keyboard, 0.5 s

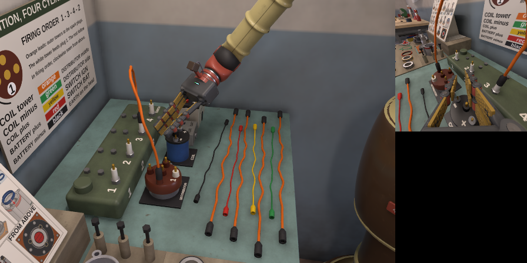R -90 542 832, -63 47 -62, -71 -2 70, 22. Base. Camera 1471, 0 55 83, 100 0 0

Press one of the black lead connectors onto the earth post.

> d44 f20 s49 i21 q45 l7
